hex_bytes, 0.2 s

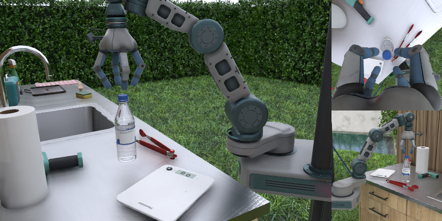R -141 147 847, 0 100 0, 93 0 37, 60, tips 0 -40 158, 39 0 157, 0 40 158, -40 0 158. Camera 404, -1 27 96, 100 3 0

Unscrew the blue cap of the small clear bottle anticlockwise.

8008008008008008009F5800800800800800800800800800800800800
